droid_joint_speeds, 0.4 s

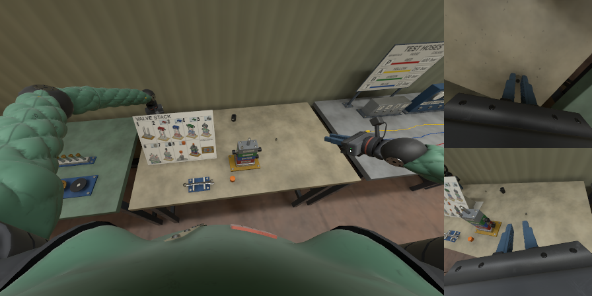R joints 84 105 -109 137 53 -18 -158, 528 -450 319, 72 39 -57, 48 -88 0, 20. L joints 78 39 -116 57 -78 56 -140, 916 476 19, 0 0 -100, -40 92 0, 12. Torso joints 861. Base. Head 1 55. Camera 133 -1 809, 57 1 -82, 2 -100 0

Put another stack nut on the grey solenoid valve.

[0.00, 0.00, 0.00, 0.00, 0.01, 0.00, -0.01, 0.82, 0.30, 0.15, -0.06, 0.32, -0.03, 0.16, 0.14, 1.00, -0.001, 0.000, 0.000, 0.000, 0.00, 0.00]
